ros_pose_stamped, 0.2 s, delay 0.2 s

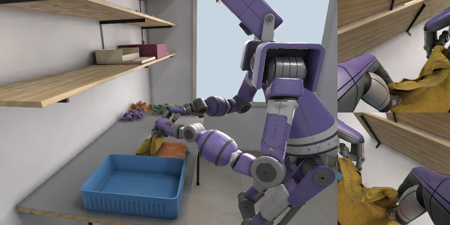R 526 -78 156, 62 31 -72, 64 32 70, 0, tips 16 35 124, 16 55 125, 7 45 62, -10 44 55. L 527 54 157, 62 -32 -72, -64 33 -70, 0, tips 16 -37 124, 16 -55 125, 6 -45 63, -10 -43 56. Base. Camera 278 944 569, 20 -93 -32, -98 -20 -3
right_pose: {position: {x: 0.5259, y: -0.0783, z: 0.1563}, orientation: {x: 0.487, y: 0.789, z: 0.319, w: 0.198}}
right_gripper: {position: 0.0000}
right_thumb: {thumb_x: 0.0157, thumb_y: 0.0354, thumb_z: 0.1242}
right_index: {index_x: 0.0163, index_y: 0.0546, index_z: 0.1255}
right_middle: {middle_x: 0.0068, middle_y: 0.0451, middle_z: 0.0624}
right_ring: {ring_x: -0.0101, ring_y: 0.0436, ring_z: 0.0555}
left_pose: {position: {x: 0.5269, y: 0.0542, z: 0.1568}, orientation: {x: -0.483, y: 0.791, z: -0.322, w: 0.195}}
left_gripper: {position: 0.0000}
left_thumb: {thumb_x: 0.0157, thumb_y: -0.0366, thumb_z: 0.1236}
left_index: {index_x: 0.0163, index_y: -0.0554, index_z: 0.1250}
left_middle: {middle_x: 0.0065, middle_y: -0.0450, middle_z: 0.0627}
left_ring: {ring_x: -0.0099, ring_y: -0.0426, ring_z: 0.0563}
base: {forward: 0.0000, left: 0.0000, turn_left: 0.000}

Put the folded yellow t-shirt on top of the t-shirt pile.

right_pose: {position: {x: 0.5013, y: -0.0778, z: 0.1356}, orientation: {x: 0.482, y: 0.780, z: 0.339, w: 0.209}}
right_thumb: {thumb_x: 0.0174, thumb_y: 0.0551, thumb_z: 0.1169}
right_index: {index_x: 0.0200, index_y: 0.0346, index_z: 0.1166}
right_middle: {middle_x: 0.0068, middle_y: 0.0451, middle_z: 0.0623}
right_ring: {ring_x: -0.0101, ring_y: 0.0437, ring_z: 0.0555}
left_pose: {position: {x: 0.5022, y: 0.0540, z: 0.1361}, orientation: {x: -0.478, y: 0.783, z: -0.340, w: 0.207}}
left_thumb: {thumb_x: 0.0167, thumb_y: -0.0542, thumb_z: 0.1169}
left_index: {index_x: 0.0190, index_y: -0.0370, index_z: 0.1170}
left_middle: {middle_x: 0.0064, middle_y: -0.0450, middle_z: 0.0626}
left_ring: {ring_x: -0.0099, ring_y: -0.0421, ring_z: 0.0564}
